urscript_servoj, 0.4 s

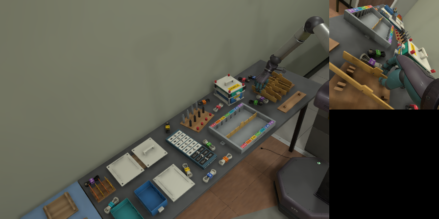R joints 24 74 15 77 37 45 -132, 555 4 45, 1 7 -100, 10 99 7, 14, tips 15 32 124, 24 61 126, 6 61 125, -10 40 66, -21 39 59. Torso joints 827. Base. Camera -277 1386 1298, 63 -41 -66, -63 -77 -12
servoj([0.4234, 1.2893, 0.2657, 1.3490, 0.6385, 0.7940, -2.3110])
rq_move(218)
set_thumb([0.015, 0.032, 0.124])
set_index([0.024, 0.061, 0.126])
set_middle([0.006, 0.061, 0.125])
set_ring([-0.010, 0.040, 0.066])
set_little([-0.021, 0.039, 0.059])
set_torso([0.827])
set_base([0.000, 0.000, 0.0000])

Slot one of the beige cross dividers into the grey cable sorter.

rq_move(255)
set_thumb([0.015, 0.039, 0.124])
set_index([0.024, 0.052, 0.125])
set_middle([0.006, 0.052, 0.125])
set_ring([-0.010, 0.040, 0.065])
set_little([-0.021, 0.039, 0.058])
